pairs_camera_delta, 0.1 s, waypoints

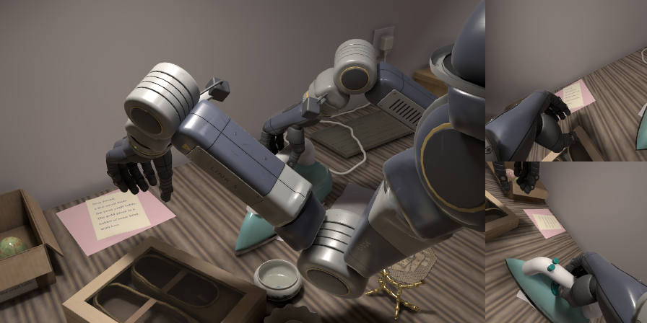R 76 8 865, 2 86 51, -85 -25 46, 16, tips 16 38 123, 21 70 125, 4 69 125, -12 70 121, -27 72 109. L -137 41 732, 9 79 61, 67 40 -62, 31, tips 15 -24 124, 21 -70 125, 4 -70 126, -12 -71 122, -27 -73 109. Camera 572, -2 -86 -51

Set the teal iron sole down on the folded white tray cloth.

R: position x=+0 y=-2 z=-1 rotation rx=+0.1 ry=-0.1 rz=+0.1 grip=-15 thumb thumb_x=+0 thumb_y=+34 thumb_z=-19 index index_x=-1 index_y=-24 index_z=-8 middle middle_x=+1 middle_y=-10 middle_z=-4 ring ring_x=+1 ring_y=-6 ring_z=-2 little little_x=+0 little_y=-1 little_z=+0 | L: position x=+0 y=+0 z=-1 rotation rx=+0.0 ry=-0.3 rz=+0.1 thumb thumb_x=+0 thumb_y=+0 thumb_z=+0 index index_x=+0 index_y=+0 index_z=+0 middle middle_x=+0 middle_y=+0 middle_z=+0 ring ring_x=+0 ring_y=+0 ring_z=+0 little little_x=+0 little_y=+1 little_z=+0
